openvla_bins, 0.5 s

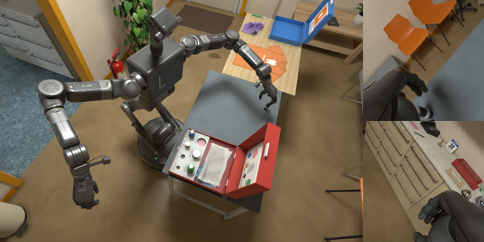R -358 315 834, -2 52 85, 12 85 -52, 24, tips 15 27 124, 21 67 125, 4 66 125, -12 67 122, -28 69 109. L 562 -136 1335, -4 52 85, -77 -55 30, 52, tips 15 -13 124, 24 -80 125, 7 -80 126, -10 -40 66, -21 -39 60. Base. Camera 1949, 3 -52 -85

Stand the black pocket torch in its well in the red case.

129 128 128 128 128 128 64 128 128 128 128 128 128 128 128 128 128 128 128 128 128 128 170 122 162 128 113 105 139 128 128 128 128 128 128 128 128 128 128 128 128 128 128 128 128 128 128
